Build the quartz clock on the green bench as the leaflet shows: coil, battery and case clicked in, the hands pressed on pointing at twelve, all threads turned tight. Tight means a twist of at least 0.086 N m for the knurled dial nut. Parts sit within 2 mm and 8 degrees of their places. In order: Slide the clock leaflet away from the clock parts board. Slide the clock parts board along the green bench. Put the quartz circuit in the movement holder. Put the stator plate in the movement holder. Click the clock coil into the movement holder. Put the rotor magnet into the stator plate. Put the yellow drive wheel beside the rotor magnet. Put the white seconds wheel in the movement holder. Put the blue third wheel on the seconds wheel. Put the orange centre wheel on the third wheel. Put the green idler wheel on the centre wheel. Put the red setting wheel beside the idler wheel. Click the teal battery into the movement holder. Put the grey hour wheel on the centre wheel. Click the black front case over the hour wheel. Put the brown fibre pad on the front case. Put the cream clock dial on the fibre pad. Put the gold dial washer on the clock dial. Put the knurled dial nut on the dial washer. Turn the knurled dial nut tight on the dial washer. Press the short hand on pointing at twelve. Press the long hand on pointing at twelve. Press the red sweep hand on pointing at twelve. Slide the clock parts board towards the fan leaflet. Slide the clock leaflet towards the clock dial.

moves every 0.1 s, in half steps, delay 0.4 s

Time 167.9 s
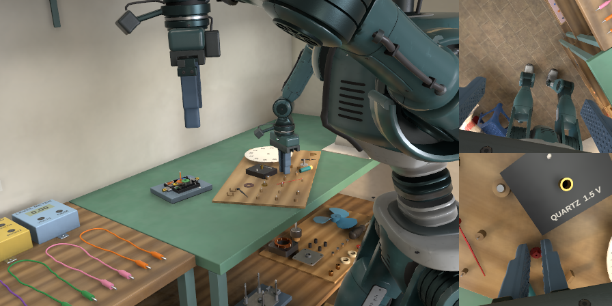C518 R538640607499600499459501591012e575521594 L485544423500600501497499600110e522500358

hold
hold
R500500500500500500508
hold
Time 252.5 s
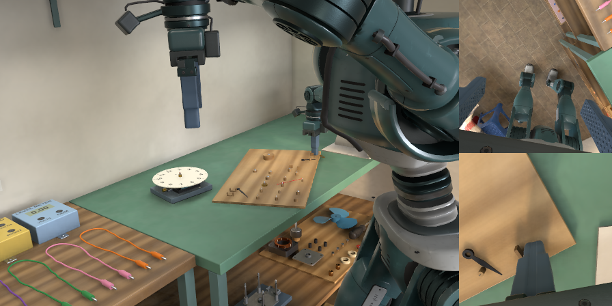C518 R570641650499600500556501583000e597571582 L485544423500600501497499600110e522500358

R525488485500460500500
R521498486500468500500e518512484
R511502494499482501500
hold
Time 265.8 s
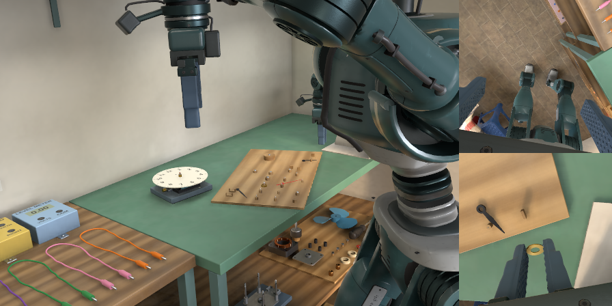C518 R576628644500600498540502592019e606571577 L485544423500600501497499600110e522500358

R381502443493554505500e455520511
R383502444492552503500e454512515
R383502444492552503500e454498520
R381500443493554502500e448498518
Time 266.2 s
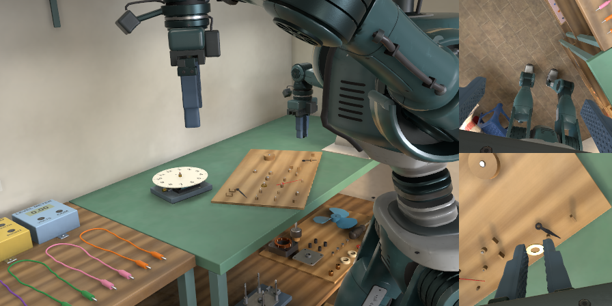C518 R554619634497600495575506566019e601575578 L485544423500600501497499600110e522500358

R383500442493554502500e438506514
R381502443490552502500e430510512
R381502443490552502500e424508509
R381500443490554502500
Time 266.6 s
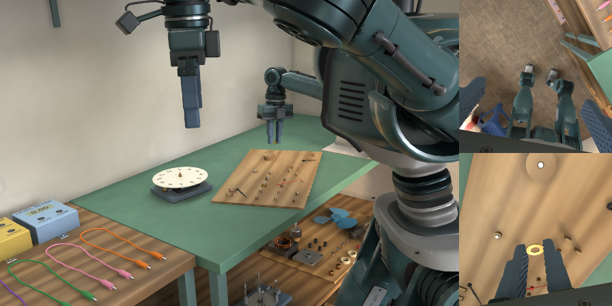C518 R529619621493599492594510532019e591577581 L485544423500600501497499600110e522500358

R383500444490554502500
R383500444489552501500
R381500443490552499500
R383502444490552499500
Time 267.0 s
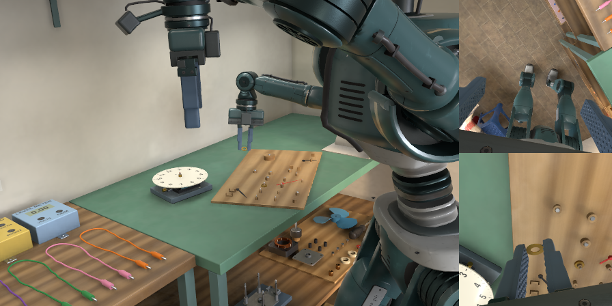C518 R503620609489599489599510492019e576578584 L485544423500600501497499600110e522500358

R393504448490548499500
R404510453490544499500
R429526465493536499500
R454540477494528500500
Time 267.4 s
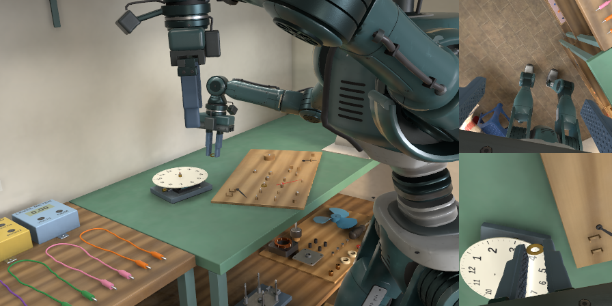C518 R481619598486598486590507458019e556580582 L485544423500600501497499600110e522500358

R478540488497516500500
R494530497
R500518500
R500506500500500500500
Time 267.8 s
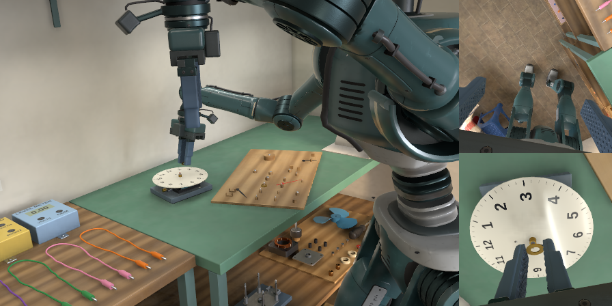C518 R460621587483597484571501429019e538582574 L485544423500600501497499600110e522500358

hold
hold
R500502500
R500504500500500503500
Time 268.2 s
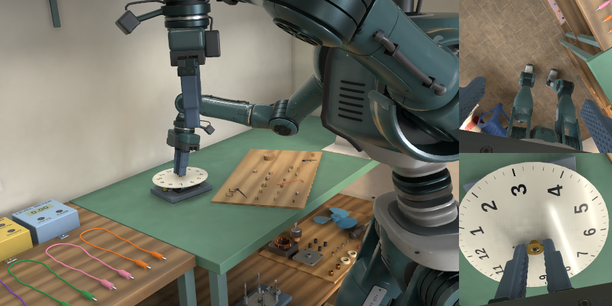C518 R455629585482597484563499423019e536584571 L485544423500600501497499600110e522500358

hold
R500502500
hold
hold
hold
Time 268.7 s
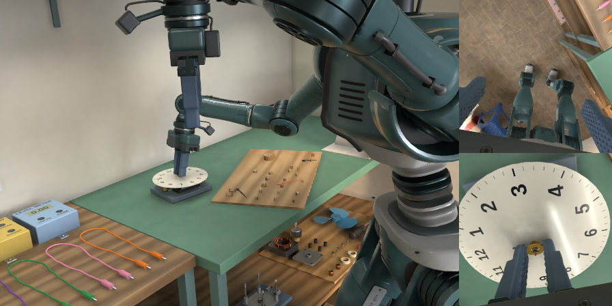C518 R455629585481597484563500422019e537585571 L485544423500600501497499600110e522500358

R501500501
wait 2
R500502503495500506500
R499502501489500512500
R500502500487500515500
R500502500488500516500
hold
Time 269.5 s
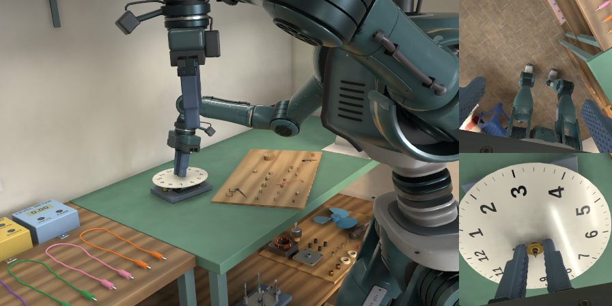C518 R455629585480597484563500422019e537585571 L485544423500600501497499600110e522500358

hold
hold
R500502500500500500500
R501502501
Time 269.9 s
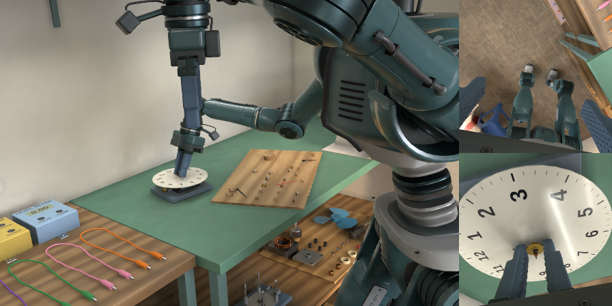C518 R455629585469592475563500422019e541587571 L485544423500600501497499600110e522500358

hold
R500502500
hold
hold
R500502500500500500510
R500502500500500500505
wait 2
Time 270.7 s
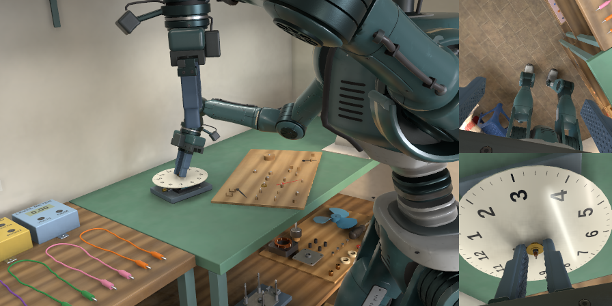C518 R455629585469592475563500422019e541587571 L485544423500600501497499600110e522500358

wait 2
R500486500
R503470500500498500504
R511452499503494500500
R528448499506488497500
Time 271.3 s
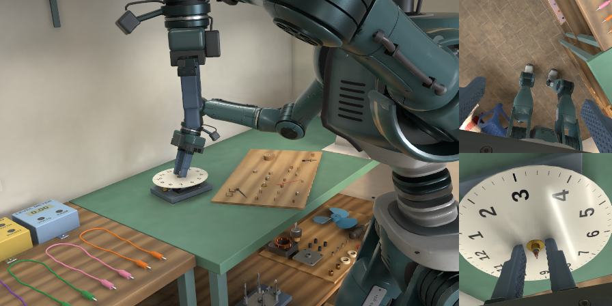C518 R455629585469592475563500422024e541587571 L485544423500600501497499600110e522500358

R561462499510482495500
R591482499514478494500
R610494498515476492500
R620500496517474491500
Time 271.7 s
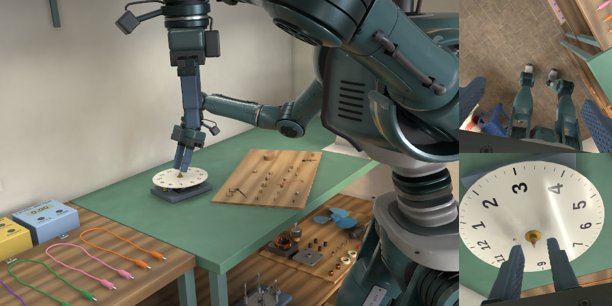C518 R457624585470592475565500424028e542586572 L485544423500600501497499600110e522500358

R623502496515472489500
R624502497515472489500
R624504497516472488500
R622508497515472487500e597486491
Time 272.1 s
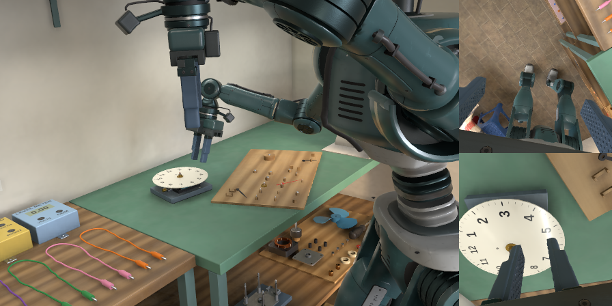C518 R474618585477595480575505435028e557586577 L485544423500600501497499600110e522500358

R606522499513476485500e591470499
R585540499512478487500e575472495
R554552500509482490500e545486492
R528556502508486491500
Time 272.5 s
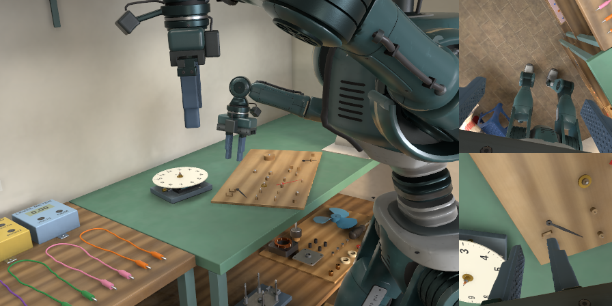C518 R501618584487599489588506452028e579586577 L485544423500600501497499600110e522500358

R511546502504492493500
R503532500501496496500
R500516500501498499500
hold
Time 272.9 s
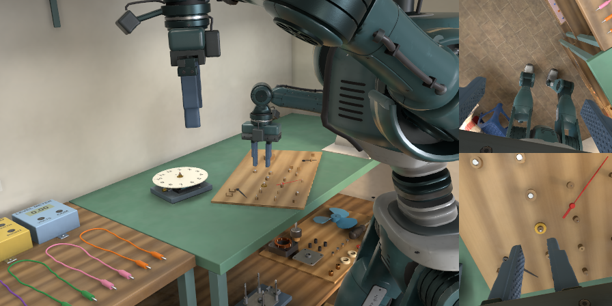C518 R520626584497600497595502468028e595581576 L485544423500600501497499600110e522500358

hold
R498512496
R497526494
R497530494499502501500
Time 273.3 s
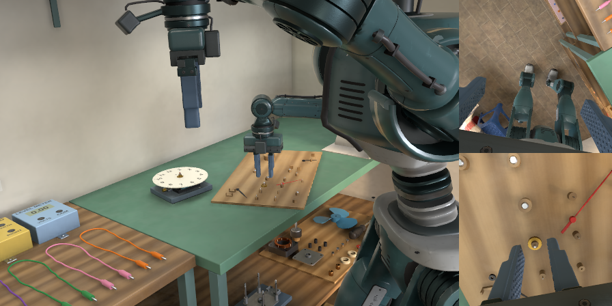C518 R521633584500600500596500472028e595582576 L485544423500600501497499600110e522500358

R496524496
R498518496
R499514499
R500508500
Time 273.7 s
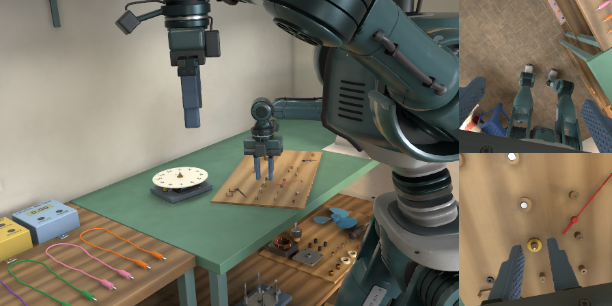C518 R521636584501600500596499472028e595582575 L485544423500600501497499600110e522500358

R500504500
R500502500500500500496
hold
hold
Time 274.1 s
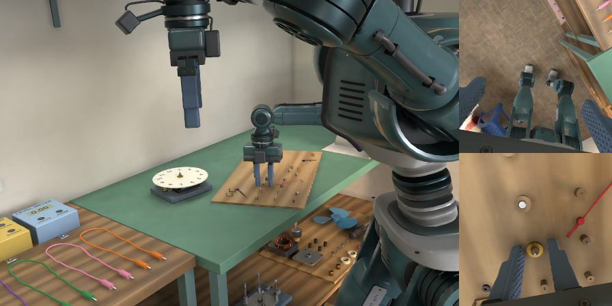C518 R520640583500600499596500471028e595584574 L485544423500600501497499600110e522500358

R500504500500500500496
hold
R500502500500500500496
hold
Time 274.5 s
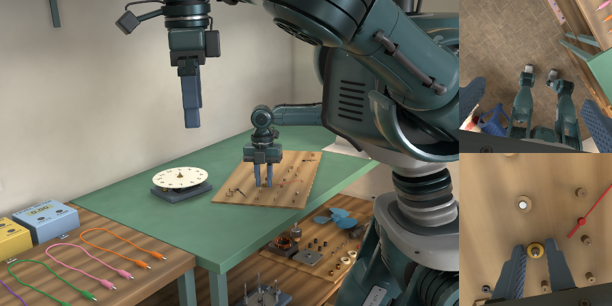C518 R520640583500600499596500471024e595584574 L485544423500600501497499600110e522500358

R500502500500500500496
hold
hold
hold
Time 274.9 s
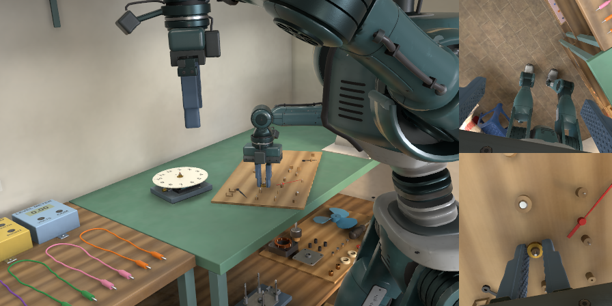C518 R520640583500600500596500471017e595584574 L485544423500600501497499600110e522500358

hold
R500488500
R500470500
R500448500
R497434500500494500500
R479422502499460501500
R456420503499422501500e460446553
R422444505500404503500e429434563
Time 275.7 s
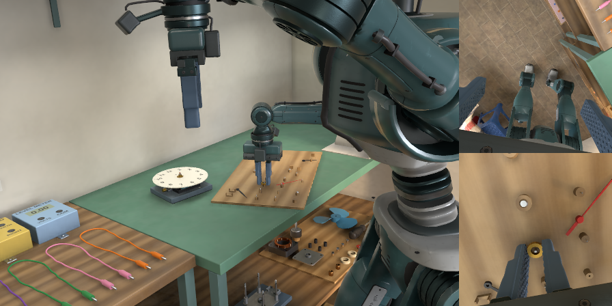C518 R520638583499600500596500471017e595584574 L485544423500600501497499600110e522500358

R398474505499404504500
R398492505499416504500
R412498504499428504500
R421500504500436506500
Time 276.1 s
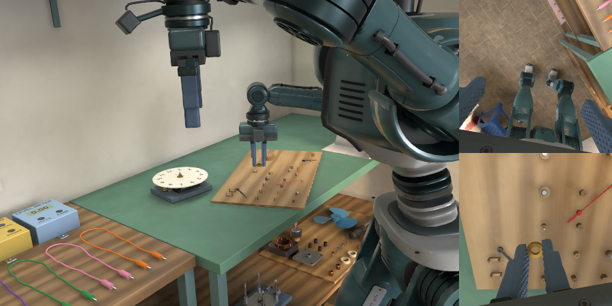C518 R515621583498600499600502501017e590576581 L485544423500600501497499600110e522500358

R428500505500442506500
R434500507500446506500e446516491
R436500504500446506500e448560474
R435502500500440506500e440564467
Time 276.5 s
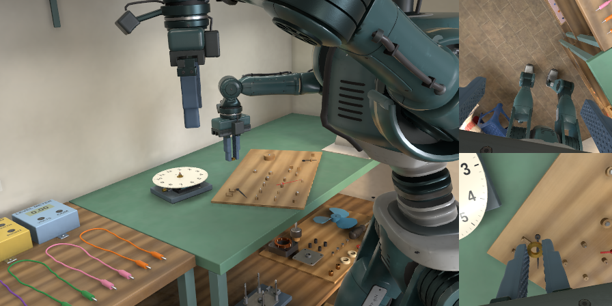C518 R497618584498600497583503556017e571562591 L485544423500600501497499600110e522500358

R425504502502424507500e429542468
R421504504503408508500
R429508503505402510500
R443512503505402510500
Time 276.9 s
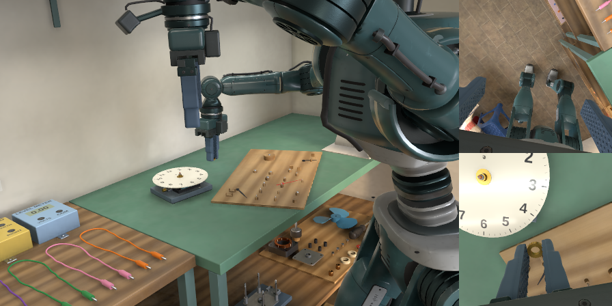C518 R480618585495600496546506589017e558564590 L485544423500600501497499600110e522500358

R458516502506402511500
R467516500506400511500
R482516499508400510500
R492514500508402510500
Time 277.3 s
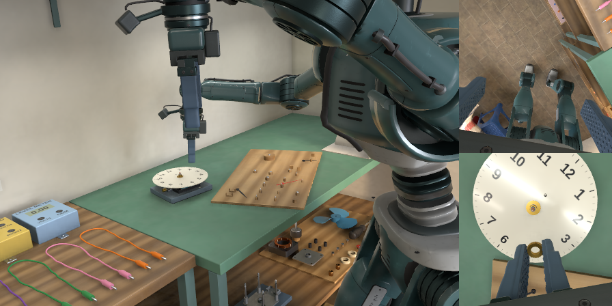C518 R464619585493600493483506598017e543570584 L485544423500600501497499600110e522500358

R499512501506402511500
R499510501508402512500
R497508500508402512500
R499506499509402511500
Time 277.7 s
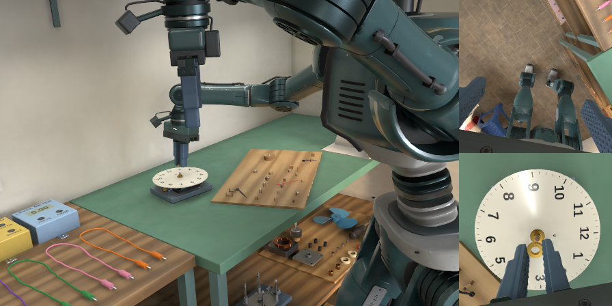C518 R457622585491599491421498561017e536570581 L485544423500600501497499600110e522500358

R499504499510402512500
R500504500508414512500
R500508500505452507500
R500512500501486501500
